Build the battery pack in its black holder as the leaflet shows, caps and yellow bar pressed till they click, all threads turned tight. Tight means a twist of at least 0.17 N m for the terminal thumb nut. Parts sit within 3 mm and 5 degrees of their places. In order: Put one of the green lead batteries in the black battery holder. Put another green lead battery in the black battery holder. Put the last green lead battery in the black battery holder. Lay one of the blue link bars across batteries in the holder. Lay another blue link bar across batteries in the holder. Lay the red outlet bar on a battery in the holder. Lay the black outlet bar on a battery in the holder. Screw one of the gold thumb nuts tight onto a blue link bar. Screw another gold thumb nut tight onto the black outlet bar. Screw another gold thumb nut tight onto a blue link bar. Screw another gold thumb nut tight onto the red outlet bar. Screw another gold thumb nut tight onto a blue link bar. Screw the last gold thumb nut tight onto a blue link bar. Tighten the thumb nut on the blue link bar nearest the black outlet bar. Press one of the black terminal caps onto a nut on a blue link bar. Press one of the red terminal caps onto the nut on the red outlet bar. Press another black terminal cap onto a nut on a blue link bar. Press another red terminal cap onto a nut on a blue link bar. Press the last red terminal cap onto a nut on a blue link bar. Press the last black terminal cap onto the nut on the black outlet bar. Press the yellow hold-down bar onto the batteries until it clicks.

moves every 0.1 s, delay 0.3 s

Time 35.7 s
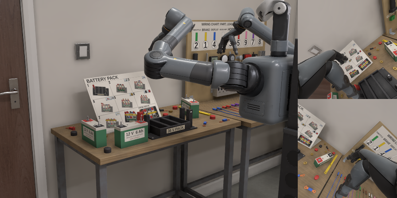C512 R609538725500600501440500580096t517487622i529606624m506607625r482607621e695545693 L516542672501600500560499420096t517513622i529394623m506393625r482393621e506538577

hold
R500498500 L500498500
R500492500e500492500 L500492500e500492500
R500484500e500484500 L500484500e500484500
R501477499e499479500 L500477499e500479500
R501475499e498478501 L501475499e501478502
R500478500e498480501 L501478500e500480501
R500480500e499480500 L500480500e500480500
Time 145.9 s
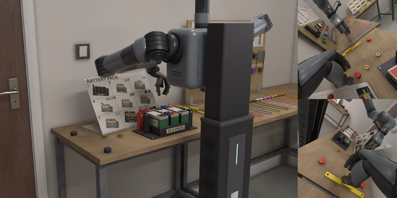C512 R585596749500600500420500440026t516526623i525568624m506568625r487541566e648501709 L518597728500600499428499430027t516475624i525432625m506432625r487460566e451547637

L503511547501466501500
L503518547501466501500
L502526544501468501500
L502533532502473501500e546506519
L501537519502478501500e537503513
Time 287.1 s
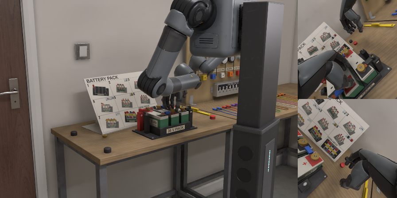C512 R540596715500600499421501561045t517516623i526578624m506577625r485577621e636499707 L530604666500600499546499411036t518480624i526428625m506428625r485427621e502554564

L490501496t494492499
R498501501
L500500502t497494499
L502499499t498493499
R501500500 L508500484t499492499
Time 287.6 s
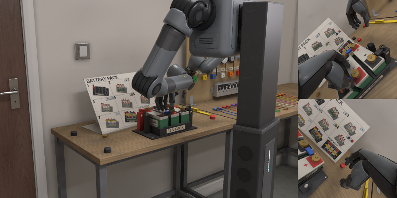C512 R539596714500600500421501561045t517516623i526578624m506577625r485577621e635499707 L522604660501600500546500411039t517483624i526428625m506427625r485427621e498552556

L516500472t500492499e502501479
L524500484t501499500
L529500505t502503501
L537501516i499507499
L532501520t501503500i499512498
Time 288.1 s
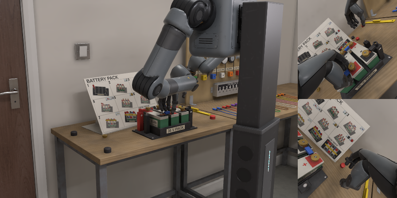C512 R539596714500600499421501561045t517516623i526578624m506577625r485577621e635499708 L526604653500600500547500412034t515476623i526423625m506427625r485427621e498552551

L512500526i500505499m500509498
R502499499 L486499528i500500501e494495523
R499499499 L470499515i500498501m500501500
L469500497
L474500486
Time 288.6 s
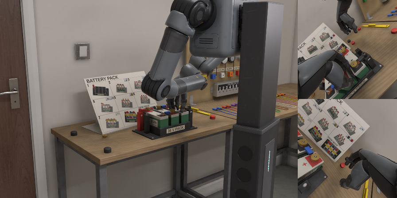C512 R540596714500600499421500561045t517516623i526578624m506577625r485577621e635499708 L536604664500600500546500411035t517479623i526429624m506427624r485426621e506556561

R500500499 L478501479t494498500m500499500
L489501469t493495500
R497500499 L508501467t494492499e499499473
L523501484t498498500
L531500506t499500500
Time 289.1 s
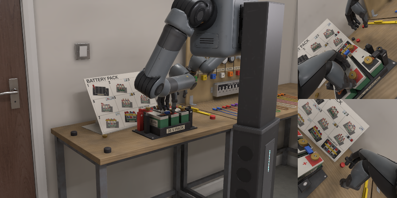C512 R540596714500600499421500561045t517516623i526578624m506577625r485577621e636499707 L524604660500600500547500412039t518483624i526427625m506427625r485427621e499553557

R503500502 L539500518t501501500m500501500
L534500521i499512499m500502500
R504499500 L511500526i500505499m500509499e505501526
L485499528i500501500e493495523
L470499515i500498500m500501500
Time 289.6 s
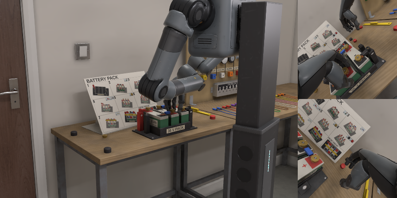C512 R539596715500600499421501561045t517516623i526578624m506577625r485577621e635499708 L535604658500600500547500412040t516479624i526426625m506421626r485425621e504556555

R497501499 L469500497
R498500499 L474500486i500499500
L478501479
L490501470t490494499
R496500499 L508501467t494492499e500499472
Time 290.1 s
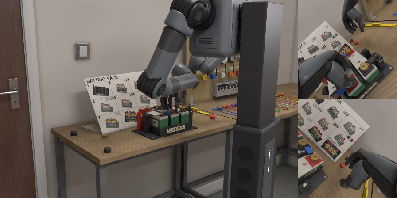C512 R540596714500600499421501561045t517516623i526578624m506577625r485577621e636499707 L528604665501600500546499411039t525483624i526427625m506428625r485427621e502554562

L522501484t499498500e507503491
L530500506t501500500e514508513
R504500502 L539500517e518510524
R505500501 L534500520i499511499m500502499
L512500526m500509498
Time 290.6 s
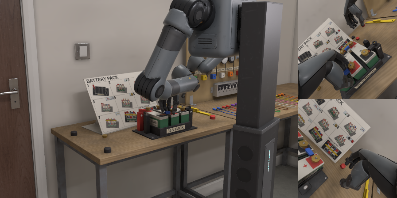C512 R538596714501600500421501561045t517516623i526578624m506577625r485577621e635499708 L528604654499600500547501412040t515479623i527419625m506426625r485427621e501554550

R501499499 L487498530i500501500
R500500500 L470499515i500499500m500501500
R498500500 L470500497
L478500485501496500500i500499500m500499500e489496483
L484501481500491501500
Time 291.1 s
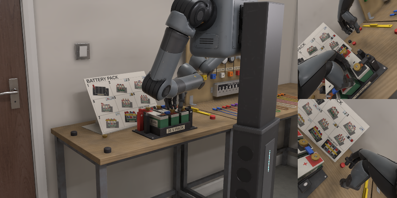C512 R540596714500600500421500561045t517516623i526578624m506577625r485577621e635499707 L532604666500600500546500411035t517479623i526428625m506428624r485427621e506556563

R498500498 L495502484499487501500t493498500
L507501491500484500500t492495499
L511500497500480500500t496497500
L506500500500480500500t499499500
R503500501 L504499501500487500500
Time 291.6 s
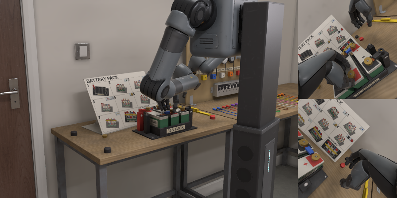C512 R540596714500600500421500561045t517516623i526578624m506577625r485577621e635499707 L526604660500600500559500419037t518481624i526427625m506427624r485427621e504556557

hold
hold
hold
hold
hold
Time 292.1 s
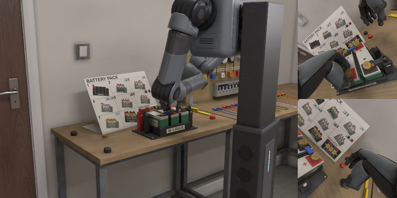C512 R540596714500600499421500561045t517516623i526578624m506577625r485577621e635499708 L529604659500600500576500435035t516479624i526427625m506427624r485427621e515559560

L501500501
hold
L500500500
hold
hold
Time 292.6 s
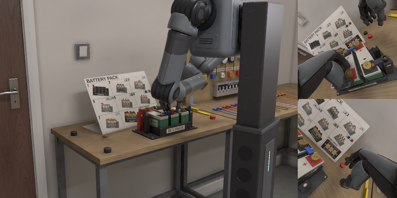C512 R540596714500600499421501561045t517516623i526578624m506577625r485577621e635499707 L529604660500600500576500435035t517479624i526427625m506427624r485427621e514559560

hold
L501500500495500504500t500495500i500504500m500505500r500504500
L500500501490501508500
L501500502489501510500t500495500i500504500r500504500
L502500502490501510500t500496500i500504500m500505500r500504500
